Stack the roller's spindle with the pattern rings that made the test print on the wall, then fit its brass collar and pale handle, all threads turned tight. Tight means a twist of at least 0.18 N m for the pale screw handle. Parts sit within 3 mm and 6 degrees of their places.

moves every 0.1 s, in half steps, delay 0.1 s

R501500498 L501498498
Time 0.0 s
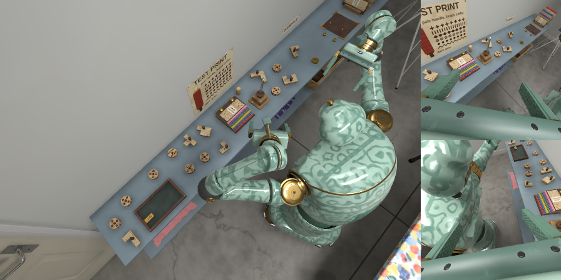C567 R603700390450564441424501565110e658728444 L535704351511561579599497488110e479722297

R503494497 L501494498
R504484495e508482494 L503484497e504486483
R504472495502500501500e517468489 L505472494502500501500e506472471
R505458494e518456484 L505458491e510462469
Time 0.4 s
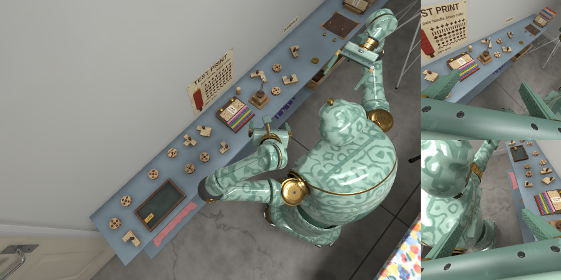C567 R603697389450564442424500565110e660724443 L535701351511560579599498488110e480719294

R504450495e514450483 L504450495e512456476
R500458500e510458485 L500458500e510462482
R500458500e511456483 L500458500e510462482
R501456498e514454483 L501456498e510460479
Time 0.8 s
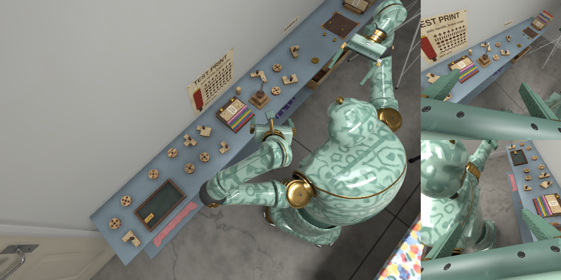C567 R603687389450564442424500565110e663714439 L536691350511560579599498488110e483709289

R503454497e514452483 L503454497e511458481
R500464500e512462486 L500462500e508466484
R499466502e509466489 L499466502e506470487
R500466500e509464489 L500466500e506468490
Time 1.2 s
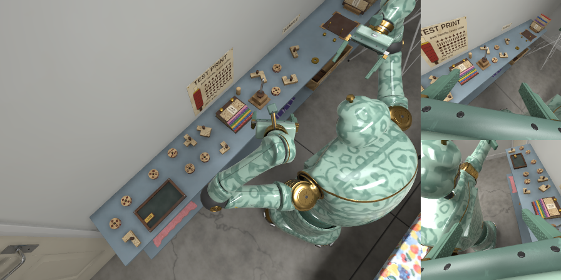C567 R603678389450564442424500565110e665705436 L536682350511560579599498488110e485701286

R501460498e510458488 L501460498e506464487
R501458498e512456486 L501458498e508460484
R499456502e512454486 L500458500e508460484
R497460503e509458486 L499462502e507462488
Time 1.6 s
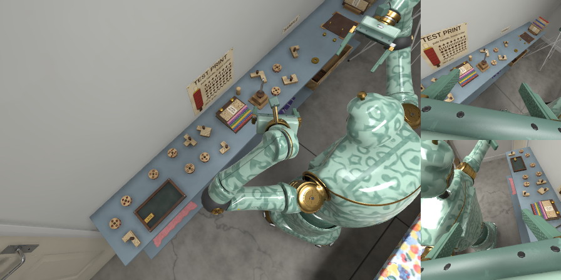C567 R603669389450564442424500565110e668695433 L536673350511560579599498488110e487693283

R499462502e510460488 L499462502e507462488
R499468502e512462489 L499466502e507464485
R499476502e512472492 L499476502e504474485
R499490502498500499500e507486495 L497490503498500499500e502488491
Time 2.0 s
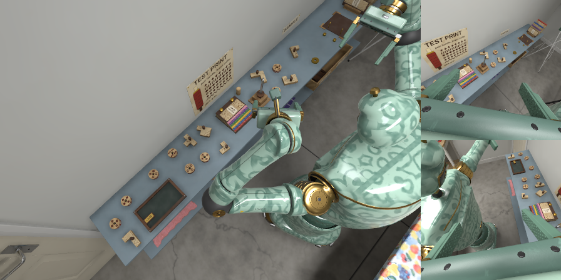C567 R603662389450564442424500565110e670687431 L535666351511560579599498488110e488685280

R499498502 Le501496498
hold
hold
hold
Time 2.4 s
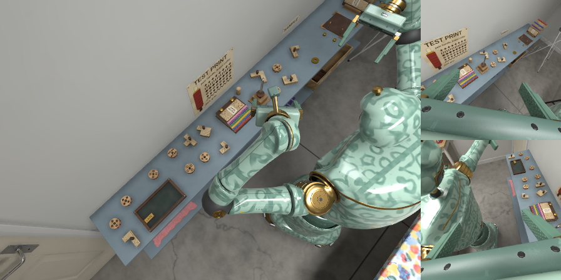C567 R603662390451564441424501565110e670687431 L535666351511561578599497488110e488685280

R506514502482494500500 L478512498502502494500
R511534509460486501500 L452528501503504490500
R508548515436480504500 L427544506506504484500
R509550518420480509500 L413554508511506478500
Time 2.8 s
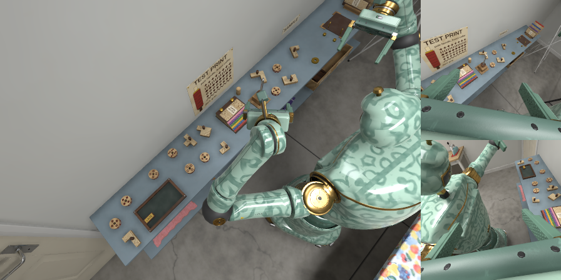C567 R604669391456544422418517555110e672702432 L525672352518558580598490485110e487695271

R500542521412488515500 L414558512518508476500
R487530528412500518500 L422554521523506475500
R467524540415518517500 L432544532530500473500
R449522551419532516500 L440532541537494471500
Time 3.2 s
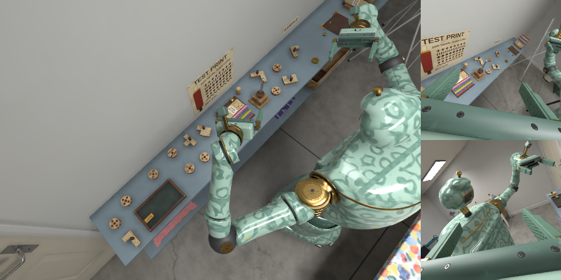C567 R601676398454481413415537537110e678734426 L508684357531539587594475478110e493704250

R440522559427546512500 L443522546538486470500
R433524564437554507500 L439518548540476468500
R435526568448558503500 L436516543538466470500
R439528569456560500500 L431518536534458469500
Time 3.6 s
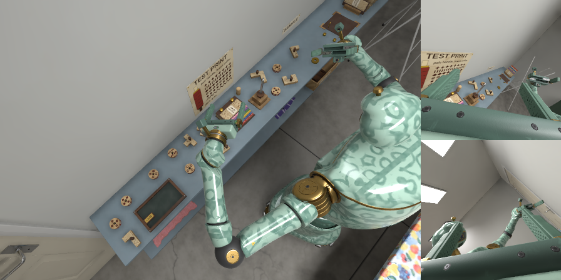C567 R588681412431443455428552546110e681753414 L495688367521505598590460483110e497703244

R449530567463560495500 L428520526527452471500
R456534565467562493500 L431522517520448473500
R466534563471560491500 L435524509515446473500
R474536559473558488500 L439530498506444474500
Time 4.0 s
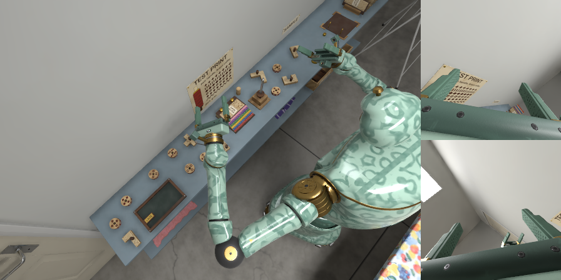C567 R578688427419441506454568557110e682759408 L479692371482488598582443508110e496705245

R479540556477556484500 L444538489493444474500
R485544552480554478500 L451542480485444472500
R486550548482550469500 L463548472478450474500e487514525
R487558541485546459500 L474548465469456474500e487510528
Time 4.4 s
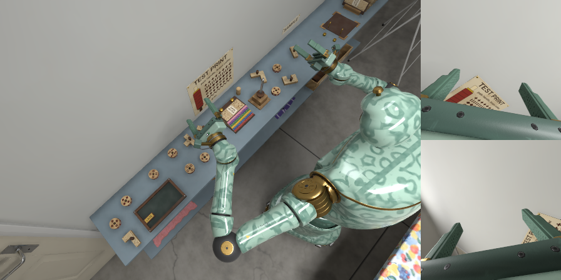C567 R574699438421459546490582556110e682753413 L467702366443505582558432544110e494709250

R486568532489540441500 L486546457460460477500e486510530
R487574525494532427500 L497548451453466479500e486508532
R491574514497518417500 L509544442444474482500
R497570503501506412500 L520540439436482483500
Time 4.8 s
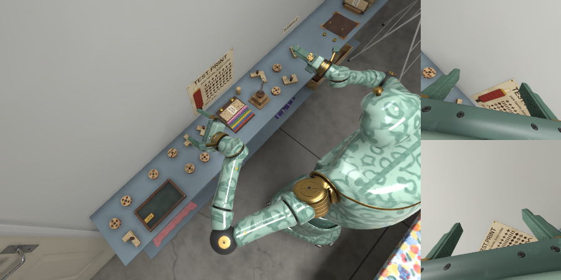C567 R571714443425502566544575549110e677743422 L465713355428540557532447578110e491710255

R506562492504494412500 L529530438429492488500
R514554483504486412500 L533522439430502493500
R523548475504476412500 L528510451443508497500
R532542472504468414500 L520500470457510498500
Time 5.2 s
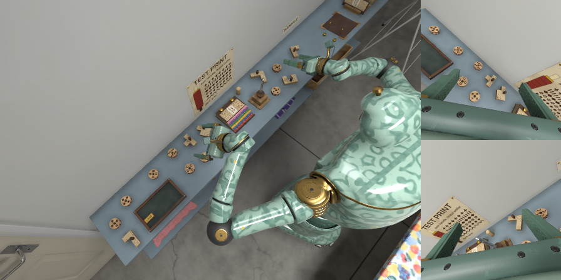C567 R573727440435547560576530558110e673729429 L471719341430565529529489595110e489709261

R531530476502472432500e486454514 L512498486477506499500
R524518481500478453500
R513508487499488476500
hold
